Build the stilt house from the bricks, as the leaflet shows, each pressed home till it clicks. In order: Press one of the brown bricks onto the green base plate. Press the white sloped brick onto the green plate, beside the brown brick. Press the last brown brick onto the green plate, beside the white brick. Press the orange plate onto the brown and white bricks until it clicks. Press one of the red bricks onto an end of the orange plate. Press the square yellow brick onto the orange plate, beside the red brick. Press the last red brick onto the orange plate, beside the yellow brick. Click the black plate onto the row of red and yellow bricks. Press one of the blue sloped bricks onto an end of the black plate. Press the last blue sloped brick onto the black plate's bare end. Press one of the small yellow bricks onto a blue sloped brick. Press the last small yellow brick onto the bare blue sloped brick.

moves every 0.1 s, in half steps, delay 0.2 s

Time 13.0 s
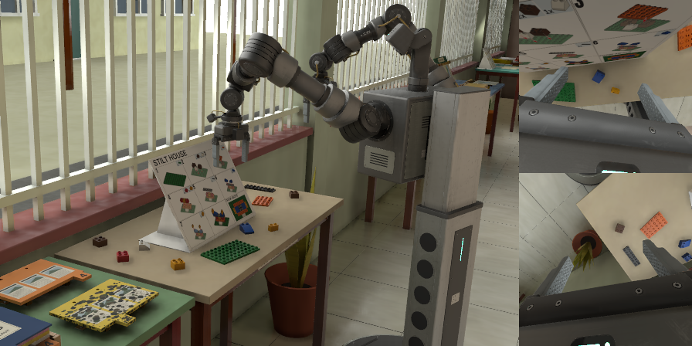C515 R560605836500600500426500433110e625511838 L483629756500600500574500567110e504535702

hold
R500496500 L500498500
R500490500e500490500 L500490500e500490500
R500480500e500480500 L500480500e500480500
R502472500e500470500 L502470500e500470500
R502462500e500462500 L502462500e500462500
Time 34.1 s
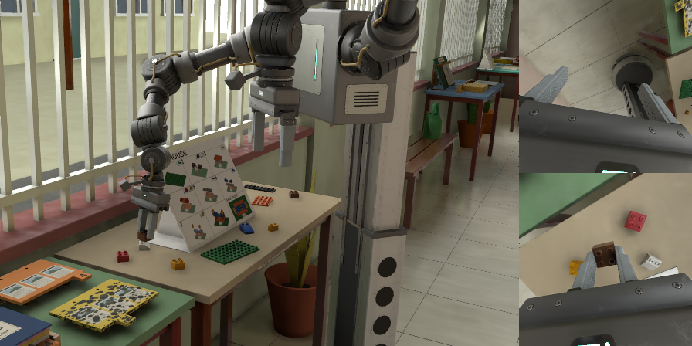C515 R434661664488598487425500566030e431556723 L509567527500600500461500592110e567473529

R607514526500498500500
R604514540500496500500
R599514549
R595518554
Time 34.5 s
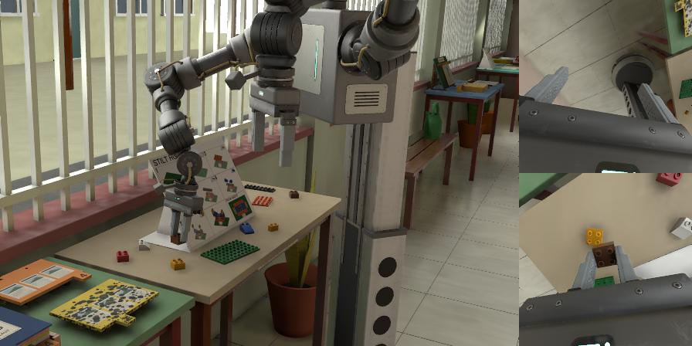C515 R454663668488598487424500565030e433561723 L509567527500600500461500592110e567474529

R593524555502498499500e521542515
R582528549e522542513
R565528539500498500500e523540514
R543528528500498500500e519532516
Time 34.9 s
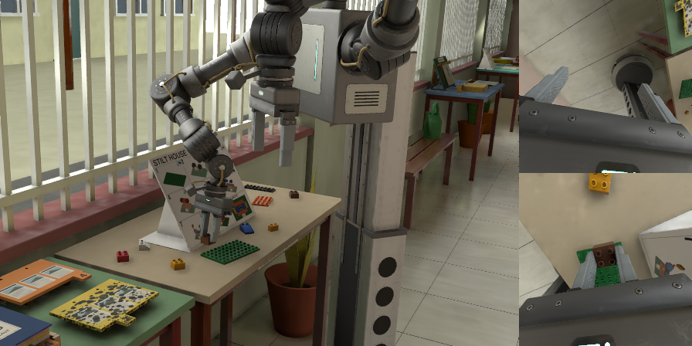C515 R473667679489598487423500564030e437570727 L509567527500600500461500592110e567473529

R526526516
R512520508
R503512503
hold
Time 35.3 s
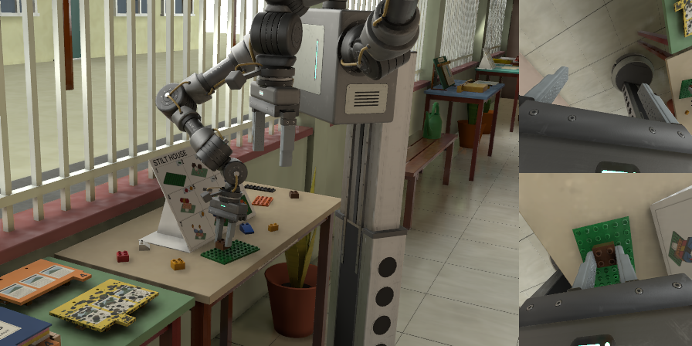C515 R482673684489599487422500563030e441577730 L509567527500600500461500592110e567473529

hold
hold
R502506499
R502510499500502500500
R502510499
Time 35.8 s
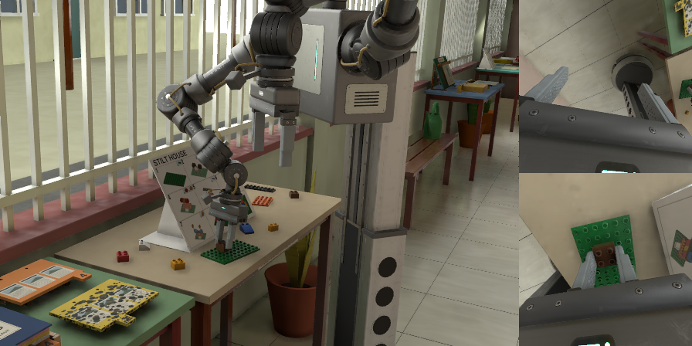C515 R482674684489599487422500563030e442578730 L509567527500600500461500592110e567474529

R500508500
R500506500
R500506500
R500508500
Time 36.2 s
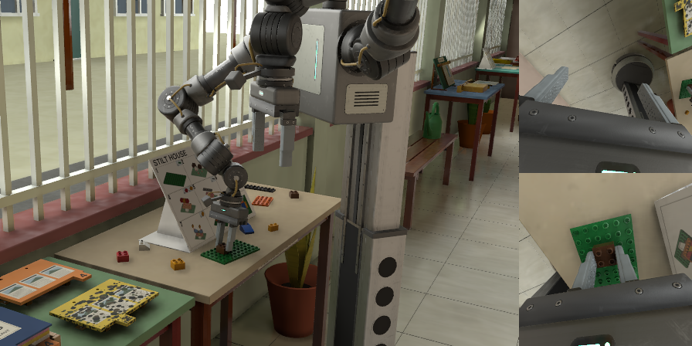C515 R482676684489599487423500564030e443579730 L509567527500600500461500592110e567474529

R500512500
R500518500
R500522500
hold
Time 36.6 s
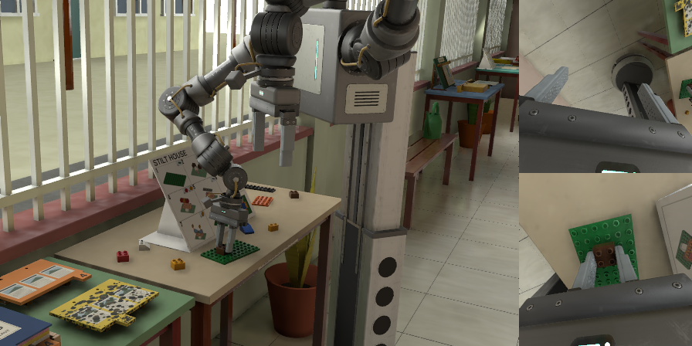C515 R482677684489598487423500564030e443579731 L509567527500600500461500592110e567473529

hold
R500512500
R500504500
hold
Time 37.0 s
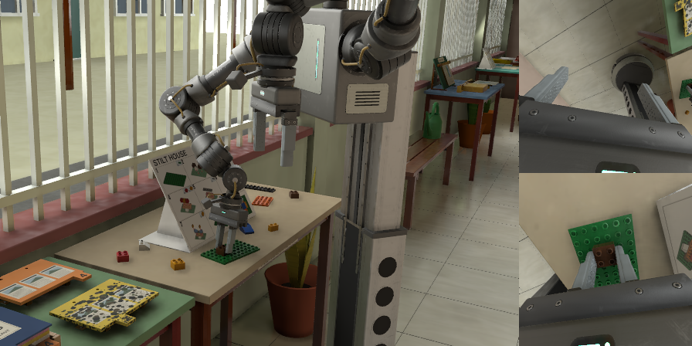C515 R482677684489598486423500564030e443579731 L510567527500600500461500592110e567474529

R500502500
hold
hold
hold
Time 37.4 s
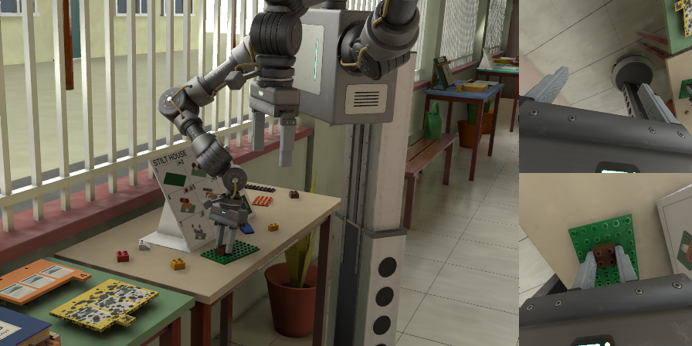C515 R482677684489598487423500564030e443579731 L509567527500600500461500592110e567474529

R501502502500500500516
hold
hold
hold
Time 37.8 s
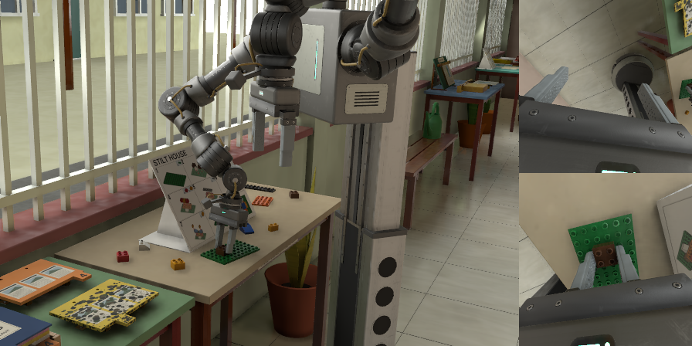C515 R482677684489598487423500564046e443580731 L509567527500600500461500592110e567474529

R500500500
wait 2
R500476500
R497452497502502499508
R474438484507510495500e473460465
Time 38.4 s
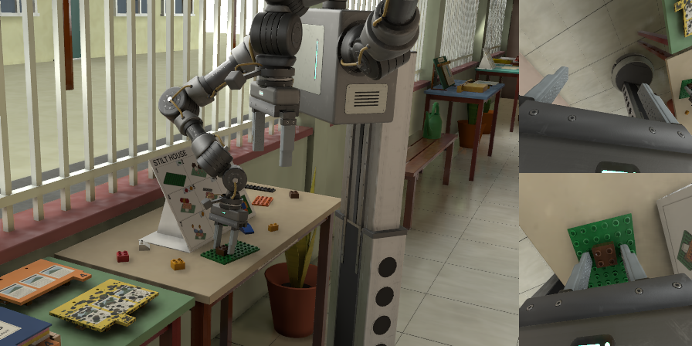C515 R482677684489599487423500564046e443580731 L509567527500600500461500592110e567473529

R449440471511520489500e465442450
R428452460514526488500
R417470454514526488500
R412482453514526486500
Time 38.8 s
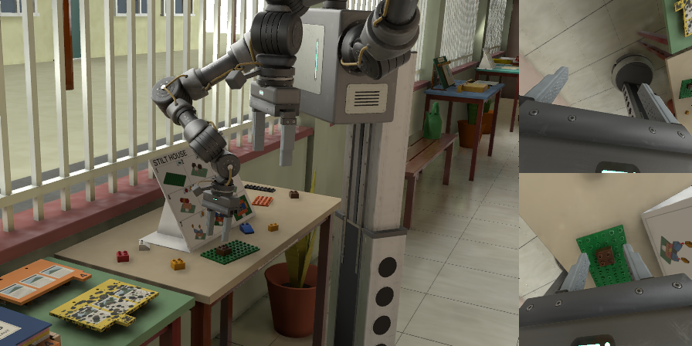C515 R475665680493599492429501571054e438572726 L509567527500600500461500592110e567473529

R409488457513526484500
R408496464510526483500
R403502474509526484500
R403512489509526484500
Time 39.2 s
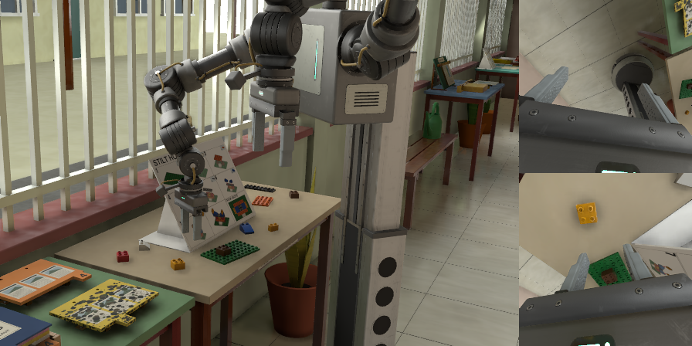C515 R457662671503600502444500583054e434563718 L509567527500600500461500592110e567474529

R405520504509526484500
R408526524509526484500
R414524543507526484500
R432510566506526483500
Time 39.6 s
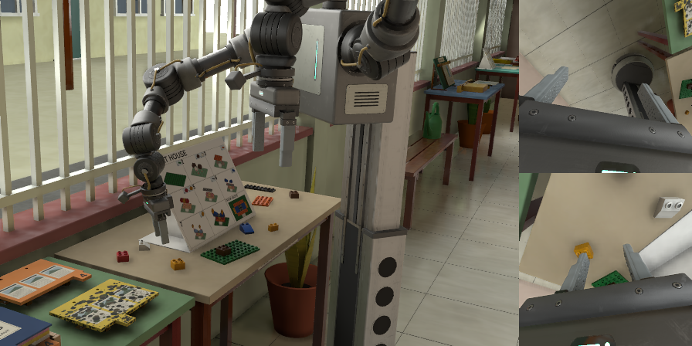C515 R437665669517598507460500592054e434561714 L509567527500600500461500592110e567474529

R450496585506526483500
R472496585504520488500
R488504572503514490500
R495516547502508495500
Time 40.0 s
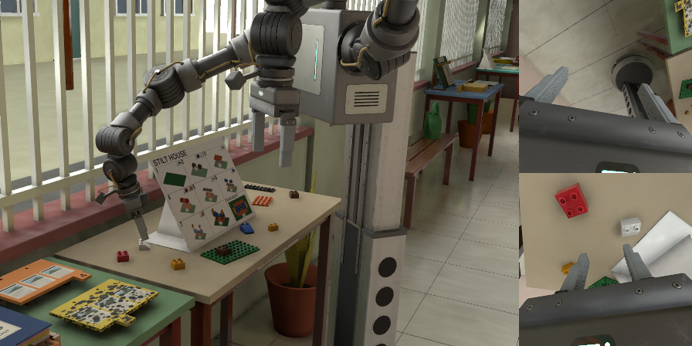C515 R424666685531595507479500598054e434562716 L509567527500600500461500592110e567474529

R498522522
R500516506
R500506500500500500500
hold
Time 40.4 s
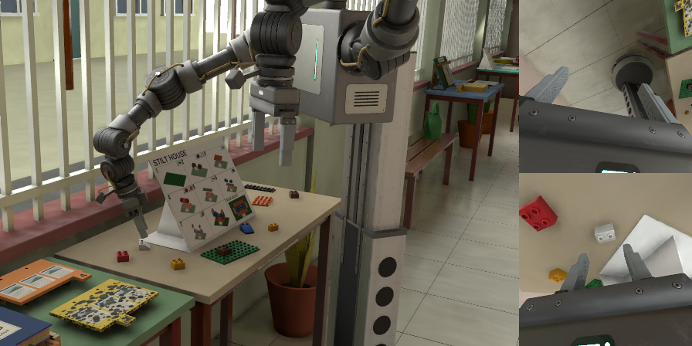C515 R423669692534594506482500598054e434564719 L509567527500600500461500592110e567474529

hold
R500514504
R497530508500498500500
R498538505
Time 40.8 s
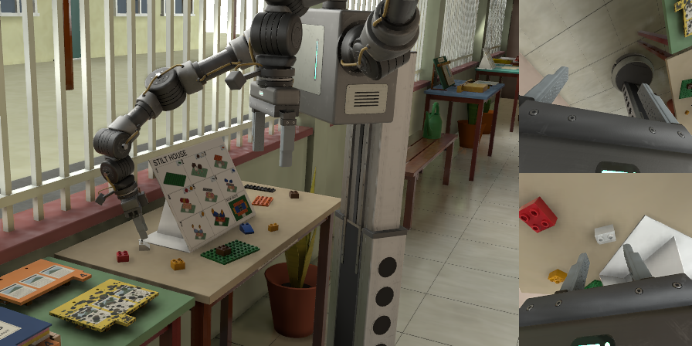C515 R423671692534594506482500598054e435565718 L509567527500600500461500592110e567474529

R498534501
R500526500
R500516500
R500508500
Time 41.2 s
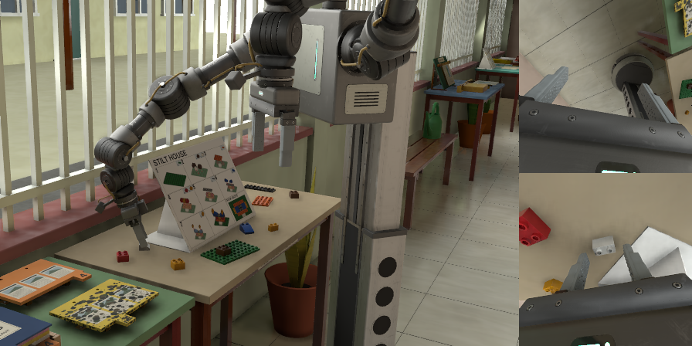C515 R423677693534594506482500598054e438569712 L509567527500600500461500592110e567474529

hold
hold
R500498500500500500460
R500498500500500500460
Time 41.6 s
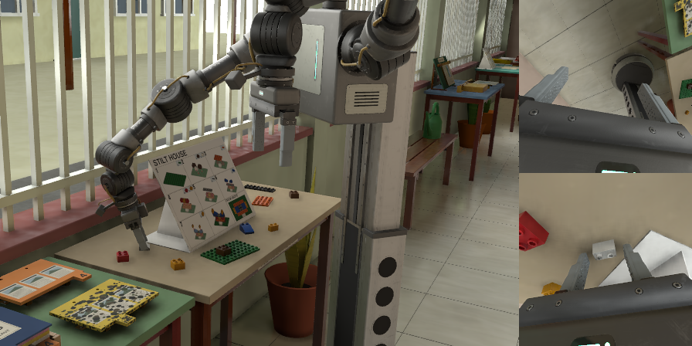C515 R423679693534594506481500598054e440572710 L509567527500600500461500592110e567474529

R501500502500500500460
R501500502500500500460
hold
hold
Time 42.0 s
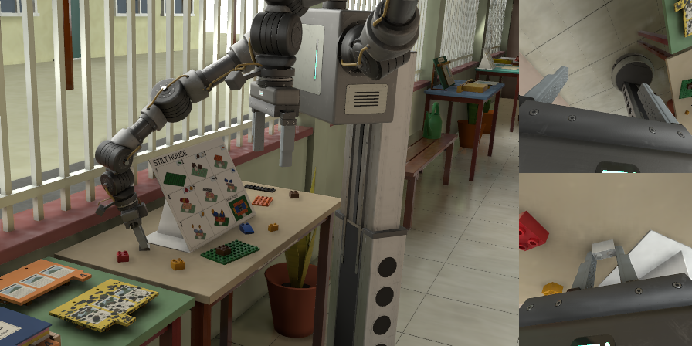C515 R423679693534594506481500598030e440571710 L509567527500600500461500592110e567474529

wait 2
R501476497
R501450493
R504432468
R516432442
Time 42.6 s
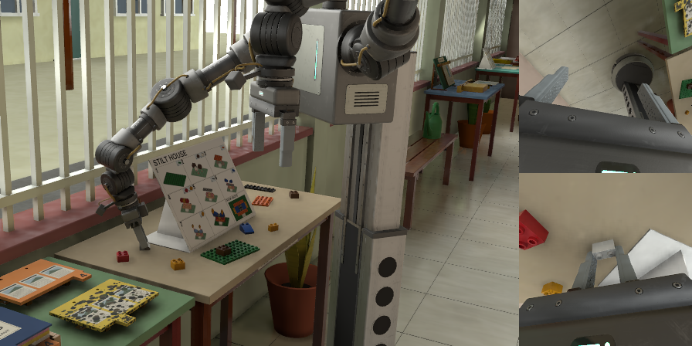C515 R423677693534594507481500598030e439570712 L509567527500600500461500592110e567474529

R522448416
R531468401500502500500
R554482409500508500500
R574484432500518500500e499500503
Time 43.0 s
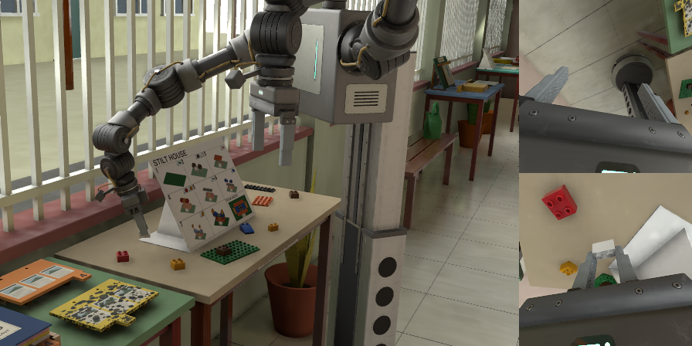C515 R425664682533594506482500598030e434562714 L509567527500600500461500592110e567474529

R593484463500526500500
R605482488499534498500
R608484506497536499500
R605484516497536499500
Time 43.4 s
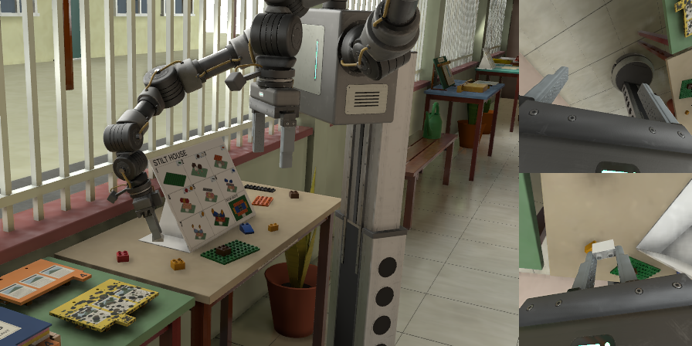C515 R442660666533594502496499600030e435563717 L509568526500600500461500592110e567474529

R608486521499536498500
R607490526501536497500
R605494531502536499500
R602500539500538500500
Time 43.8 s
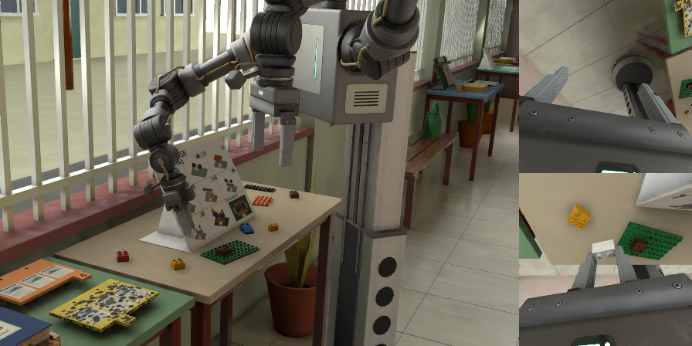C515 R462657669533594493519500598030e436568729 L509567527500600500461500592110e567474529

R597512547499538498500
R586524554499536498500
R567538549499530498500
R547548537500526500500
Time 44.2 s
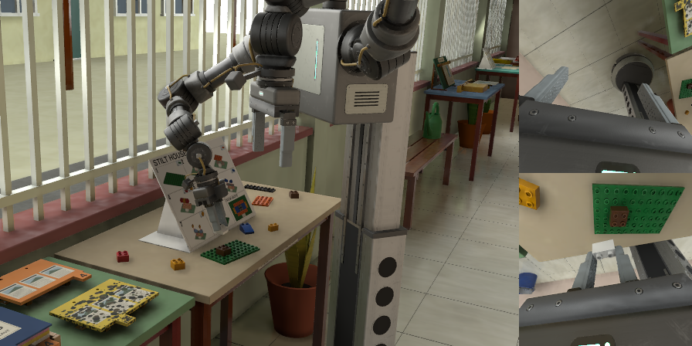C515 R483657677530594485544500590030e442577743 L509567527500600500461500592110e567474529

R525546520500520500500e531524535
R510536509500514500500
R503524501
R502514499498504501500
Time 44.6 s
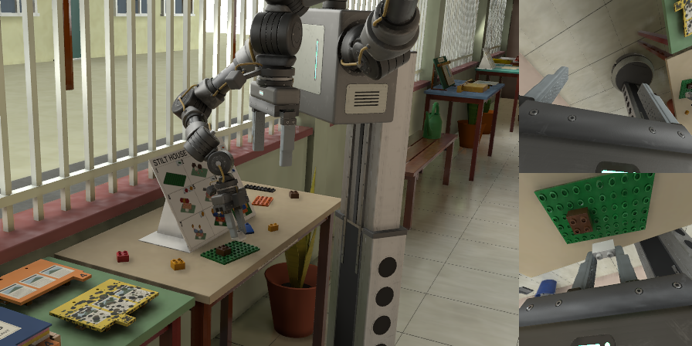C515 R494667685527594479562500579030e452585755 L509567527500600500461500592110e567474529

hold
hold
hold
hold
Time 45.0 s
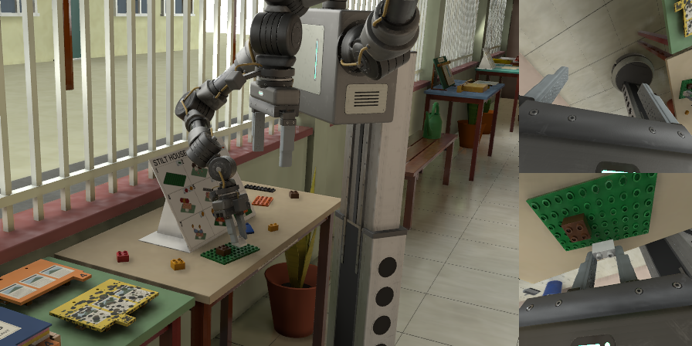C515 R494669685526594478564500577030e453586756 L509567527500600500461500592110e567474529

hold
R500514500
R502526499
R502528499
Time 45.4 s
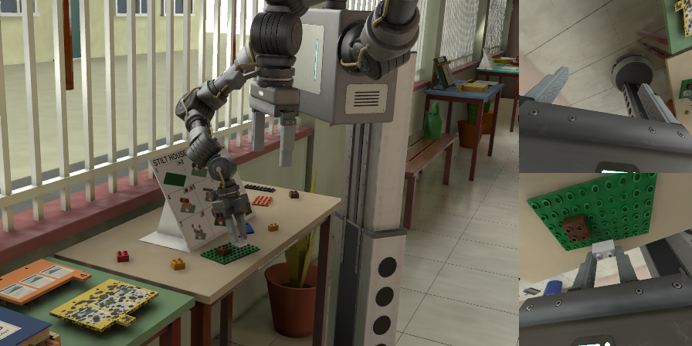C515 R494670685526594478564500577030e453586756 L509567527500600500461500592110e567473529

R498522501
R498514501
R500510500
R500506500
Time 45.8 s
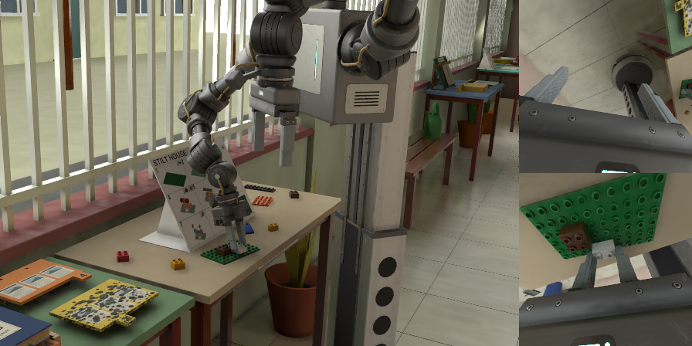C515 R494675685526594478564500577030e455588756 L509567527500600500461500592110e567473529

R500506500
R502510499
R502516499
R501524497
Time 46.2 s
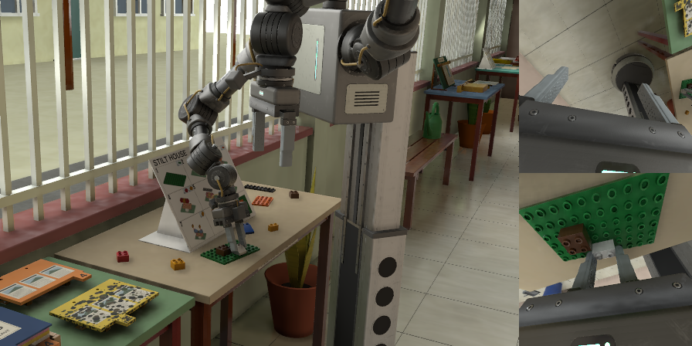C515 R494676685526594478564500577030e455588756 L509567527500600500461500592110e567473529

R503530497
hold
R497500499500500500500 B500500500
hold
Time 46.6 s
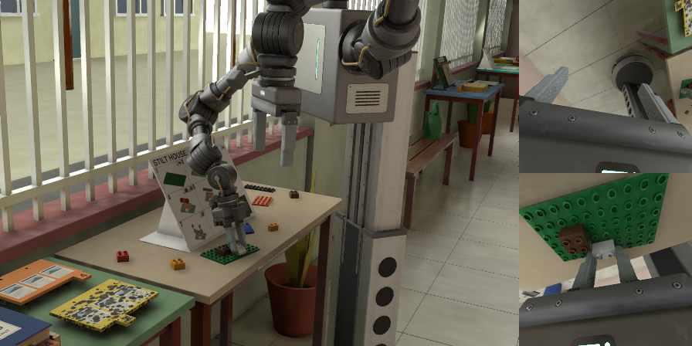C515 R494676685526594478564500577030e455588755 L510567527500600500461500592110e567473529

hold
hold
hold
hold
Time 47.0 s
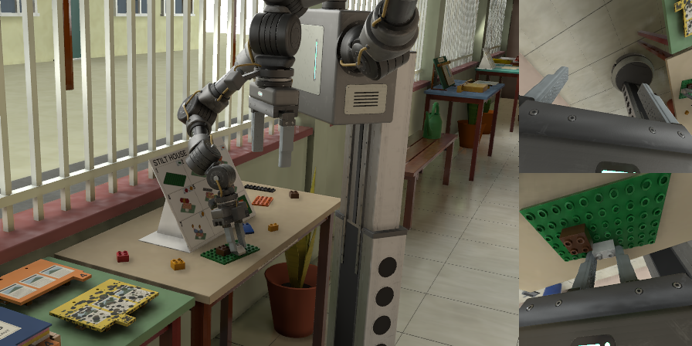C515 R493676685526594478564500577030e455588755 L509567527500600500461500592110e567474529

hold
R498498501
R500496500
R503498501
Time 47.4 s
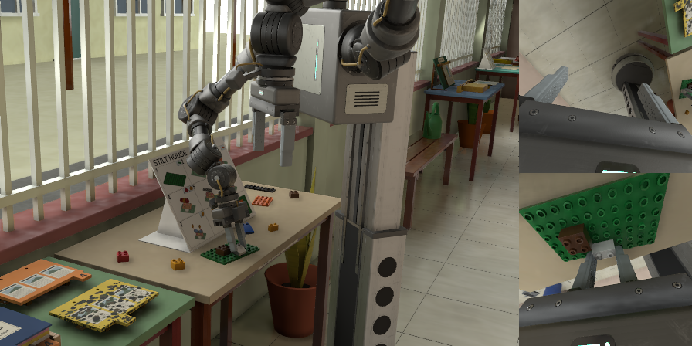C515 R493676685526594478564500577030e455588755 L509567527500600500461500592110e567473529

R503502501
R503504501
R500504500
R500506500
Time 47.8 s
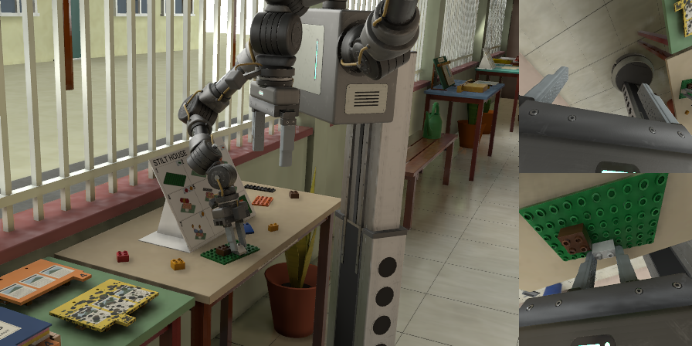C515 R494676685526594478564500577030e455588755 L509567527500600500461500592110e567473529

R500512500
R500518500
R502524499
R502530499
R502532499
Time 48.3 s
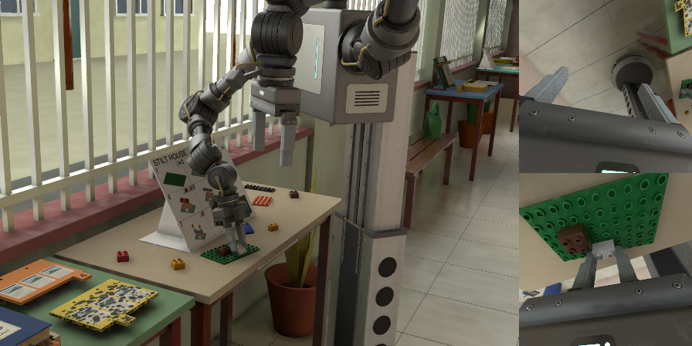C515 R494676685526594478564500577030e456588755 L509567527500600500461500592110e567473529

R502530499
R502524499
R500516500
R500514500
hold
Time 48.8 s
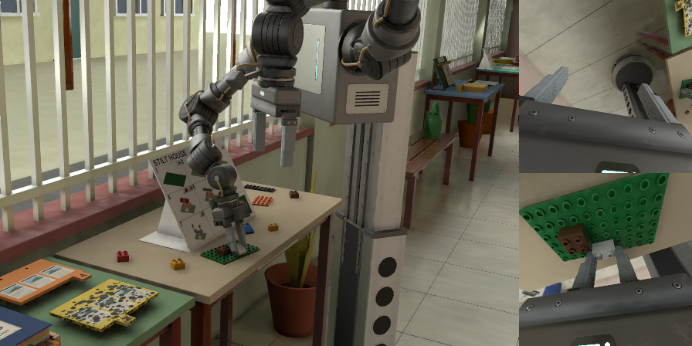C515 R494676685526594478564500577030e456588756 L509568527500600500461500592110e567474529

hold
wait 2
R500506500
R500498500
hold
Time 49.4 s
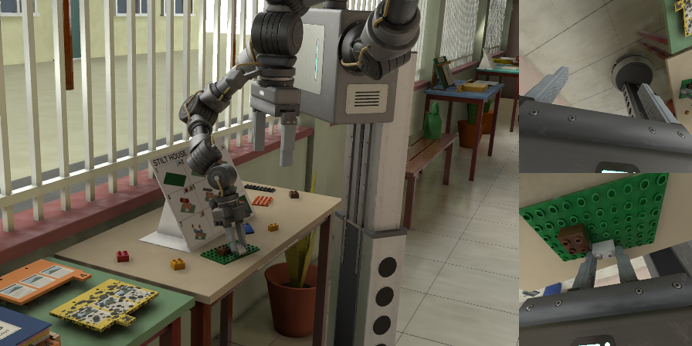C515 R494676685527594478564500577030e456588756 L509567527500600500461500592110e567474529

hold
hold
R500502500
R500506500
